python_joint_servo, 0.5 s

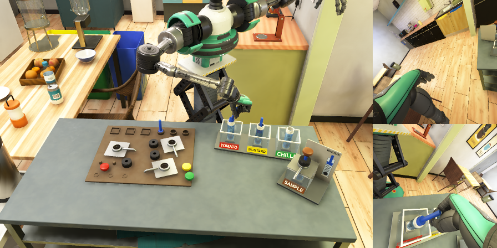R joints 103 72 -109 104 127 -64 -71, 417 -239 165, 1 1 -100, -2 100 1, 0, tips 15 40 125, 17 51 125, 6 44 68, -10 41 61, -22 40 55. L joints 111 86 -62 108 92 -100 22, 381 399 464, 0 0 -100, -100 0 0, 96, tips 15 12 123, 21 -106 124, 4 -106 125, -13 -107 122, -28 -104 102. Torso joints 337. Base. Camera 1083 -1080 985, -59 49 -64, 65 76 -1
right.servo_j([1.790, 1.253, -1.894, 1.813, 2.209, -1.114, -1.242])
right.gripper.move(0.000)
right.move_thumb(0.015, 0.040, 0.125)
right.move_index(0.017, 0.051, 0.125)
right.move_middle(0.006, 0.044, 0.068)
right.move_ring(-0.010, 0.041, 0.061)
right.move_little(-0.022, 0.040, 0.055)
left.servo_j([1.936, 1.498, -1.078, 1.893, 1.604, -1.741, 0.393])
left.gripper.move(0.096)
left.move_thumb(0.015, 0.012, 0.123)
left.move_index(0.021, -0.106, 0.124)
left.move_middle(0.004, -0.106, 0.125)
left.move_ring(-0.013, -0.107, 0.122)
left.move_little(-0.028, -0.104, 0.102)
torso.move(0.337)
base.move(0.000, 0.000, 0.000)

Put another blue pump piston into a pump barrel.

right.servo_j([1.777, 1.208, -1.885, 1.777, 2.216, -1.104, -1.239])
right.move_thumb(0.016, 0.051, 0.121)
right.move_index(0.019, 0.040, 0.121)
right.move_middle(0.006, 0.044, 0.066)
right.move_ring(-0.010, 0.042, 0.058)
right.move_little(-0.021, 0.041, 0.053)
